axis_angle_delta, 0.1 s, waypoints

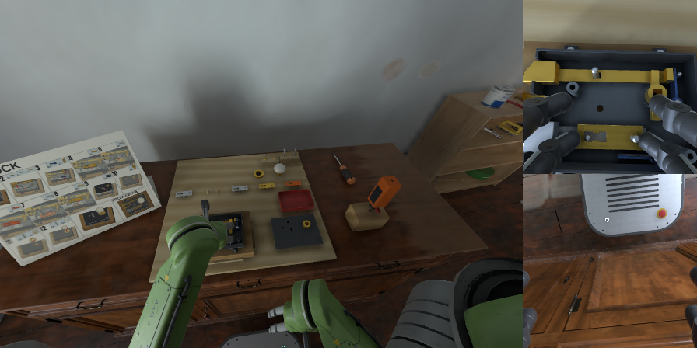R 180 -121 885, 0 0 -100, 9 100 0, 126, tips 18 -74 147, 18 74 147, -18 74 147, -18 -74 147. L 408 95 1031, 50 0 -87, 0 -100 0, 62, tips 18 39 147, 18 -39 146, -18 -33 148, -18 34 148. Base. Camera 109 -10 1600, 68 -8 -73, -12 -99 0

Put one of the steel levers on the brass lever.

right position: 0.0 0.0 0.0; rotation: -0.79 0.02 0.61 0.5
left position: 0.0 0.0 0.2; rotation: 0.29 -0.10 -0.95 0.3; gripper: 5.9; thumb: 0.0 -0.1 0.0; index: 0.0 0.1 0.0; middle: 0.0 -0.4 -0.1; ring: 0.0 0.3 0.0
base: 0.0 0.0 0.0
